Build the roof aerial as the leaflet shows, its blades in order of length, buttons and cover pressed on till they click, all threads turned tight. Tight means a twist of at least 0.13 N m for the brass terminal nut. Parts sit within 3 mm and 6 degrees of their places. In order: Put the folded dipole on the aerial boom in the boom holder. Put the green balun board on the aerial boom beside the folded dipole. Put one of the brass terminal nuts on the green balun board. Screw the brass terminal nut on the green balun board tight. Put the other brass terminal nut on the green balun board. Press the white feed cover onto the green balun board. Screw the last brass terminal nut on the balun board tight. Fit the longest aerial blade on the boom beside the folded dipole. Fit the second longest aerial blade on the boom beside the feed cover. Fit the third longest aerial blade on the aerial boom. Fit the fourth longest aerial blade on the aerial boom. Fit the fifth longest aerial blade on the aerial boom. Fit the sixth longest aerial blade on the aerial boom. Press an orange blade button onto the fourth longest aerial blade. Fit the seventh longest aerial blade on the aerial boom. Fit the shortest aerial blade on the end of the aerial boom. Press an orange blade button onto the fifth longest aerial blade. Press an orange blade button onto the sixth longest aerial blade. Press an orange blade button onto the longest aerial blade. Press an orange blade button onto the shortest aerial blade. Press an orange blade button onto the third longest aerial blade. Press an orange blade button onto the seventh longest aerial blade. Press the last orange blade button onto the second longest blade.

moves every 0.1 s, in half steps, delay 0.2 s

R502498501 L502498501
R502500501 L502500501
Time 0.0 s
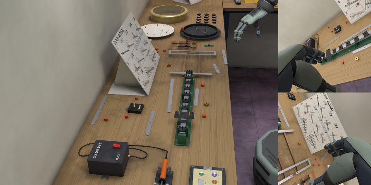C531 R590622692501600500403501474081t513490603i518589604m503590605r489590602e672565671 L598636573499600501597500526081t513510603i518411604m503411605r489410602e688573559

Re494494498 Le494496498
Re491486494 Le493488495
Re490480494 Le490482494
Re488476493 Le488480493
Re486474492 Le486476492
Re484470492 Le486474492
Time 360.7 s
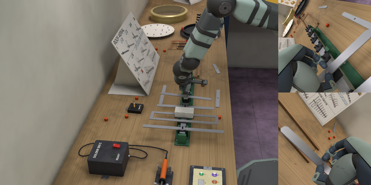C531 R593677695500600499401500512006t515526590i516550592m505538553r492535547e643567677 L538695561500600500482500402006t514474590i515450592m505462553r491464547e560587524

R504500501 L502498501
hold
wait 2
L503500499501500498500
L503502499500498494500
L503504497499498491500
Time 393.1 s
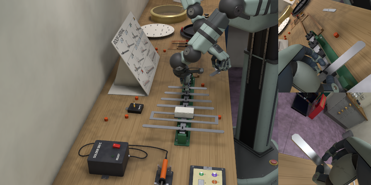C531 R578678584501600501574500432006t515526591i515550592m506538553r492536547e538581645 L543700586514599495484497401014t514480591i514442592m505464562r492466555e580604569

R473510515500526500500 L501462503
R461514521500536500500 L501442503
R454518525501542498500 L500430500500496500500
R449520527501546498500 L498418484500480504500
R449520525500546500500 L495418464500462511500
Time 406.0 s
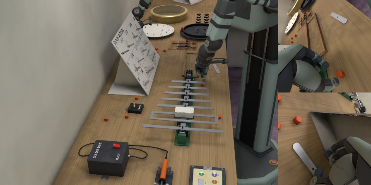C531 R492707718487599498515500401016t514519590i514559591m506537562r492534555e527603730 L564701612501600500507500400016t513481604i513441605m505463563r492466556e582589574

L504522500
L504522501501500503500
L502518501
L503514499
L503510499
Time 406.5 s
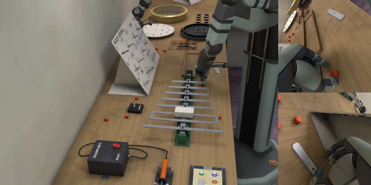C531 R492707718487599498515500401016t514519590i514559591m506537562r492534555e527603730 L564706612500600500508500400016t513481604i513441605m505463563r492466556e580594574

hold
hold
hold
Lt500496500i500503500
Lt500495500i500504500
Lt500495500i500504500
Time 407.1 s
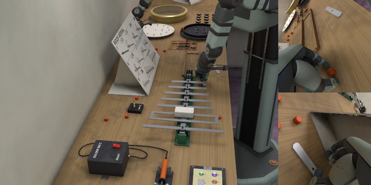C531 R492707718487599498515500401016t514519590i514559591m506537562r492534555e527603731 L564709612499600500508500400016t513481604i513441605m505463563r492466556e580596574

Lt500496500i500504500
Lt500496500i500504500
Lt500496500i500505500
Lt500496500i500505500
Lt500499500i500502500
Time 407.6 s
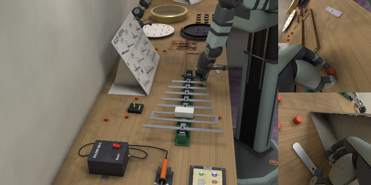C531 R492707718487599498515500401016t514519590i514559591m506537562r492534555e527603731 L564709612499600500508500400007t513475604i513447605m505463563r492466556e580596574

Lt500496499i501504499m500500499r500500499
Lt501491497i502508497m500500497r500500497
hold
Lt501490497i501509497m500500497
Lm500500497r500500498
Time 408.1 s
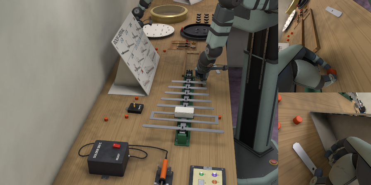C531 R492707718487599498515500401016t514519590i514559591m506537562r492534555e527603731 L564709612499600500508500400004t513473605i513449606m505463562r492466555e580596574

Lt501491498r500500498
Lm500500497r500500498
R503500499
R500508500499502502500 Lm500500497r500500498
R497518501499506502500
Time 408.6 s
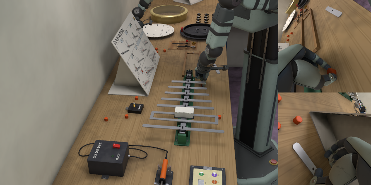C531 R492707718487599498515500401016t514519590i514559591m506537562r492534555e527603731 L564709612499600500508500400003t513472605i513449605m506463557r492466551e580596574

R496524500500508500500
R496522499500506500500 Lm500499498r500499498
R500518500
R503514499
R503510499
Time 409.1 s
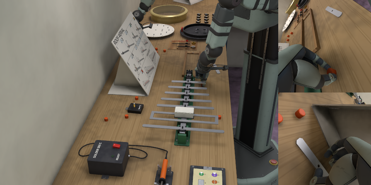C531 R491712718486599498510499401016t514519590i514559591m506537562r492534555e527608732 L564709612499600500508500400003t513472605i513449605m506463554r492466549e580596574

R503506499 Lt500491497r500499499
Ri499501501
hold
L502500501
Rt500500501
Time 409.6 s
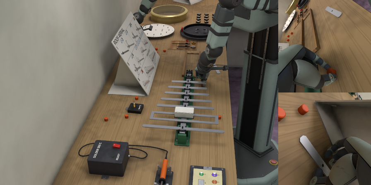C531 R490714718486599498510499401016t514519590i514559590m506537562r492534555e528611733 L564709612499600500508500400004t513472604i513449605m506462553r492464547e580596574

Rt500503500i500498501
Rt500505500i500496501
hold
Ri500496501
Ri500496501
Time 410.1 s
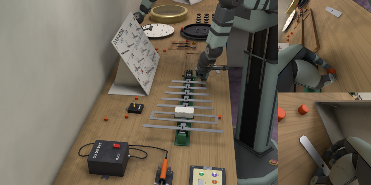C531 R490714718486599498510499401015t514520590i514558591m506537562r492534555e528611733 L564709612499600500508500400004t512472604i513449605m506462553r492464547e580597574

Rt500502500i500496501
Ri500496501
Rt501503500i501496501
Ri500496501
Rt501498500i500501500
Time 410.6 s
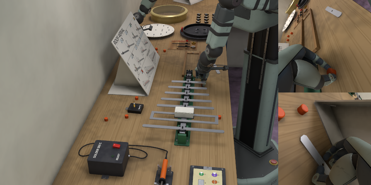C531 R490714718486599497510499401007t514525590i515552591m506537562r492534555e528611733 L564709612499600500508500400004t512472604i513449605m506462553r492464547e580596574

Rt500501499i500499499r500500499
Rt500503499i500497499m500500497r500500498
Rr500500497
hold
Rm500500497r500500498
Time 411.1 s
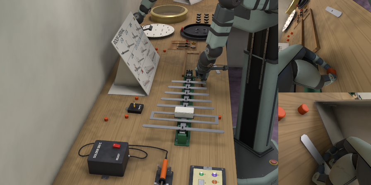C531 R490714718486599498510499401005t514526590i515551590m506537561r492534554e528611733 L564709612499600500508500400004t512472604i513449605m506462553r492464547e580596574

Rr500500498
hold
Rm500500498r500501498
Re511500515
Re521498528
Re522500526 Lt502491497
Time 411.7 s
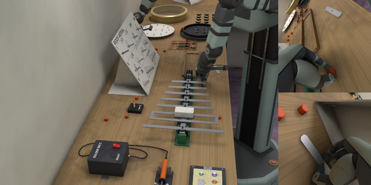C531 R490714718486599498510499401005t514526590i515551591m506537556r492534550e528611733 L564709612499600500508500400004t512472604i513449605m506462553r492464547e580596574

Rt501504499i501495499m500501499r500501498e517504522
Re519506523
Rm500501498e521508523
Re519512523
Re520514521
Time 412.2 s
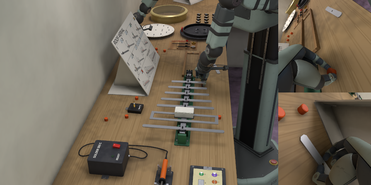C531 R490714718486599498510499401006t515526590i515551591m506538555r492535548e533610739 L564709612499600500508500400004t513472604i513449605m506462553r492464547e580596574

Re520516521
Rm500500499r500501499e517520517
Re518520516
Re515520512
Re513520510
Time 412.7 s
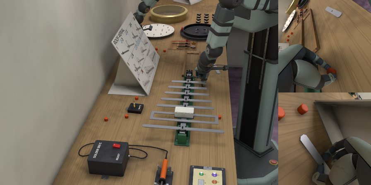C531 R490714718486599498510499401006t515526590i516551591m506538553r492536547e538613744 L564709612499600500508500400004t514472604i513449605m506462553r492464547e580596574

hold
Re507512503
hold
hold
Lt500492498
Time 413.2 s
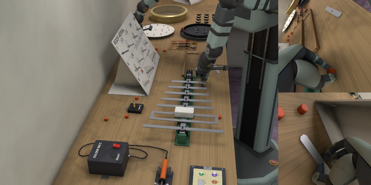C531 R490714718486599498510499401006t515526590i516550591m506538552r492536547e541617747 L564709612499600500508500400004t514472604i513449605m506462553r492464547e580597574

hold
hold
hold
hold
hold
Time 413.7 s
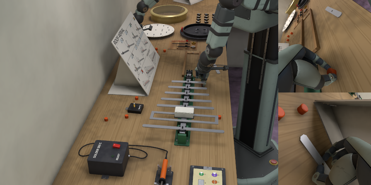C531 R490714718486599498510499401006t515526590i516551591m506538552r492536547e541618747 L564709612499600500508500400004t513472604i513450605m506462553r492464547e580597574

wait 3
R508502501e505506504
R508500501e505506504 L502498501
R507494503e505502504 L502490501
R507484503e507500505 L503480499
R506470500e518514514 L503464499
R510460497t500506498i500495498e523514518 L503450499
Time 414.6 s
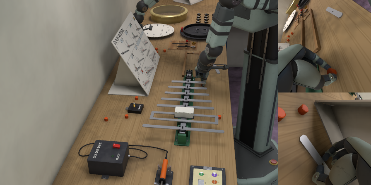C531 R490714718486599498510500400006t515526590i515550591m506538552r492536547e542619748 L564709612499600500508500400004t513472605i513450605m506462553r492464547e580596574

R521458502t500504499i500497499m500500501e527500519 L503434499
R526458504t500503499i500498499m500499502r500499502e526484521 L506422500
R524458510m500499503e523470518 L519412497501500498500
R519460516m500499503r500499503e516464513 L535412492
R520460510e519470512 L556436488
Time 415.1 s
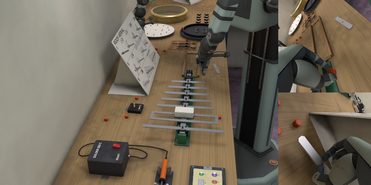C531 R494704719486599498510500400005t515526591i515550592m506537554r492536548e550620753 L565692612499600500508500400004t513472605i513450605m506462553r492464547e585582575

R524458499501502498500e525484512 L575468484
R531446493501504498500e537486515 L572490485
R538430491501504498500 L558502489
R549418491499504497500 L540510492499502497500
R555410487499504497500 L526512495
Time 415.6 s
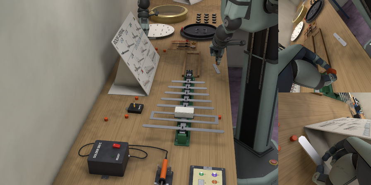C531 R500692721487599499508500400005t515526591i515550592m506537556r492535550e558613757 L580680609500600501509501400004t513472605i513450605m506462553r492464547e596567574

R558408478499506497500 L514508497
R559412465500506496500t500504498i500496498
R552426443500504496500i501496498m500500499r500500499
R547446420501504496500t500505498i501495498m500501499
R536470404501506498500m500501498r500501498
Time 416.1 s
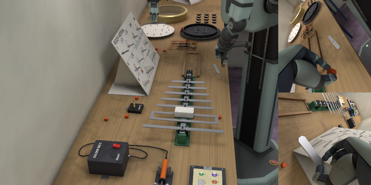C531 R515668714489599499503500400005t515526591i515550592m506537556r492535550e574610762 L585682608501600500508500400004t513472605i513450605m506462553r492464547e596568572

R527486393499506497500
R524494389497506497500t501504498i501496498 L502500501
R522498388499506497500t500503499i500497499r500499500
R522498388499506497500m500499502r500499501
R522498388499506497500r500499502
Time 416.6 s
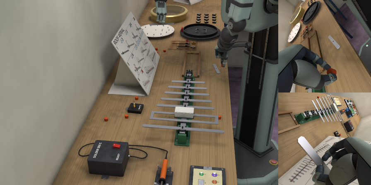C531 R523662686492600500498500400006t515526591i515550592m506538554r492536548e569613761 L585682608501600500508500400004t513472605i513450605m506462553r492464547e596568572

R522498390499506497500
R518500389499504497500
R521500388499506497500
R524498389499506497500
R526496390499506497500e407500382
